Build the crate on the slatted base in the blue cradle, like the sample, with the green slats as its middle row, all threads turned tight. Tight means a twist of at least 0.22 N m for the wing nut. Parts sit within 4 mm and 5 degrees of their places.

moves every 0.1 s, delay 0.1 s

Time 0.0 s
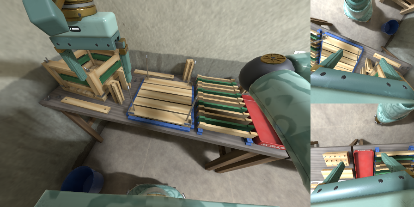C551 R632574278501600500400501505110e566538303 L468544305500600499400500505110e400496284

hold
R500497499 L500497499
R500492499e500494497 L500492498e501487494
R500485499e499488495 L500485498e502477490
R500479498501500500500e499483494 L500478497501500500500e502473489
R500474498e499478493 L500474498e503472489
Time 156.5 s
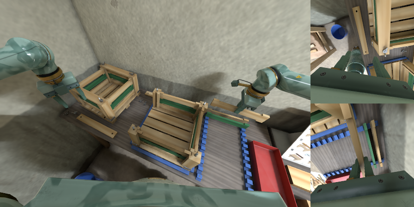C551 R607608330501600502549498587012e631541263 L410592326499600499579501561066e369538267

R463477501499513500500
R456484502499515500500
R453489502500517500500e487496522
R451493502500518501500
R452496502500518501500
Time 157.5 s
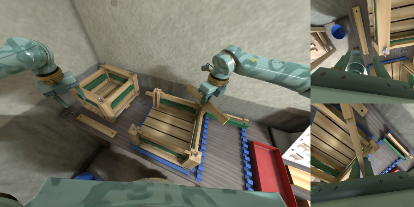C551 R556599333500600501591499541012e612541287 L410591326499600499579501561066e369538267

R452499501500518500500
R452498502500517500500
R452498502500517500500
R452499501501518501500
R451499501501518501500
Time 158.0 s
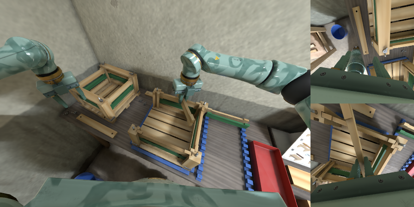C551 R529598334501600501600499508012e592544299 L410591326499600499579501561066e369538267

R453498502500517500500
R452498502500517500500
R451499502501518501500
R452499501501518501500
R457501501501516500500
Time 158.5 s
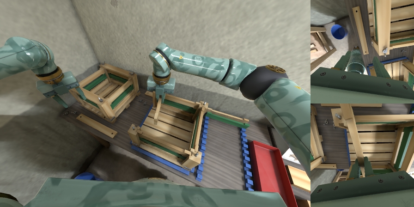C551 R502598335500600501596500474012e568546305 L410591326499600499579501561066e369538267

R464505501501513500500
R476512501500508501500
R488517501500504501500
R497515500
R500509500
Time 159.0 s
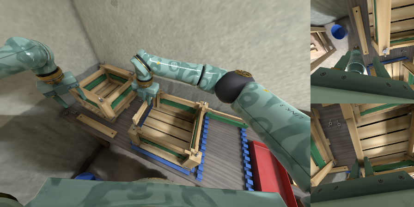C551 R490604336500600501592500460012e556550305 L410591326499600499579501561066e369538267

hold
hold
hold
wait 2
R500504499e499507498
R500509499
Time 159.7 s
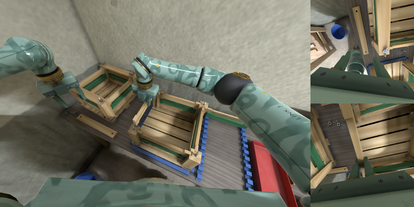C551 R490606336500600501592500461012e556552305 L410592326499600499579501561066e369538267

R500511499
R500510499
R500506499
hold
hold
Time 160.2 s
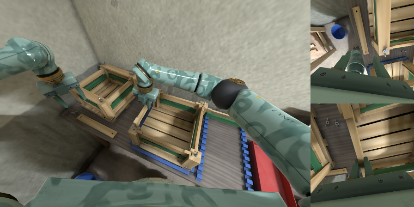C551 R490611336500600501592500461012e555555304 L410592326499600499579501561066e369538267

R501508500
R501518500
R500525500
R500530499501500499500
R500532499
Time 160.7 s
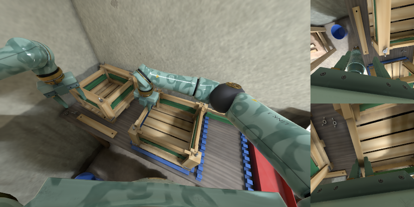C551 R491620336500600501592500461012e554561302 L410592326499600499579501561066e369538267

R500534500
R500534500e495513495
R500532500
R500529500
R500525499
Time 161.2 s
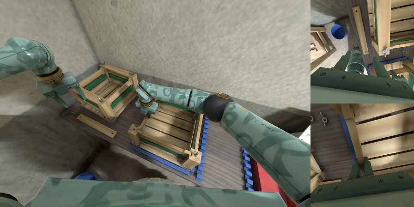C551 R491638336501600501592499461012e550569299 L410592326499600499579501561066e369538267

R500518499
R500511500
R501505500
R501501499500501500514
hold
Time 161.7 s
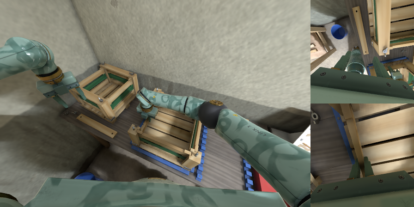C551 R491646336501600502592500461012e549572297 L410592326499600499579501561066e369538267

hold
R500499500
hold
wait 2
R500491500
R502481500500499500500
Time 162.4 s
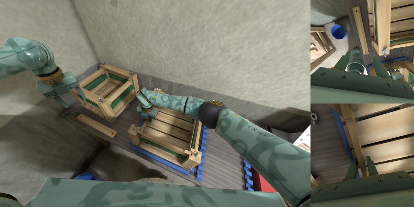C551 R491645336501600501592500460026e549571298 L410592326499600499579501561066e369538267

R508472500500497500500
R516467500500494500497
R530469500500490500500
R542473500499485500500
R548475500499483500500
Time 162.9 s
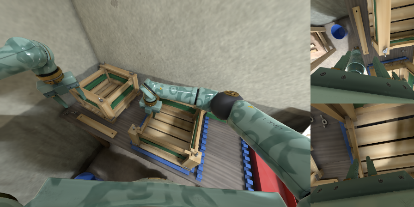C551 R500630336501600502596500471023e566562302 L410592326499600499579501561066e369538267

R549475500499483500500
R549476500499483500500
R549476501499482499500
R550476501499482499500
R549476500499483500500
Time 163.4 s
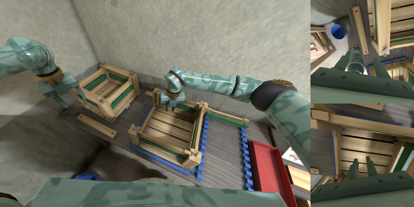C551 R527616337501600502600499504023e591550299 L410592326499600499579501561066e369538267

R549476500499483500500
R550476501500482499500
R549478501500482499500
R549481500499483500500
R551488500499483500500
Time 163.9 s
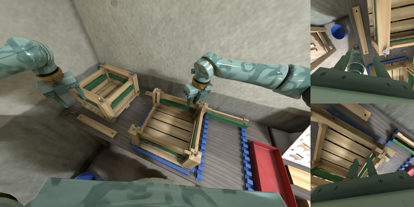C551 R554603337500600502593499537023e610540289 L410592326499600499579501561066e369538267

R553496501500482500500
R550506501500482500500
R547515501500483499500
R544525501500484499500
R541533500500485500500
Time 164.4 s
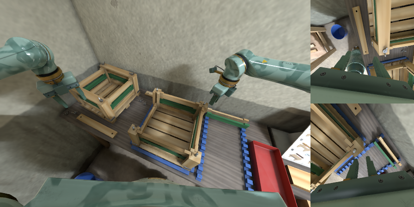C551 R581606337500600501576499565023e622540277 L410592326499600499579501561066e369538267

R540537500500486500500
R539536501500486499500
R539535501500486499500
R539536500500486500500
R537534500501487500500
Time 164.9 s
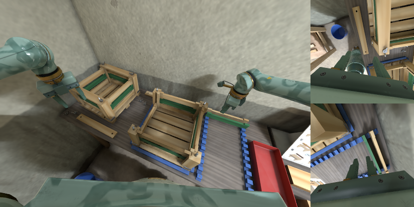C551 R604626338501600500555499583023e624547273 L410592326499600499579501561066e369538267

R535532501501488500500
R527525501501490500500
R517515500501494500500
R508507500500497499500
hold
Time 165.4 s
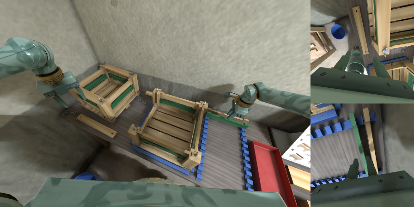C551 R619640337500600501540499592023e623553273 L410592326499600499579501561066e369538267

hold
hold
hold
R500506500
R499515500501500501500
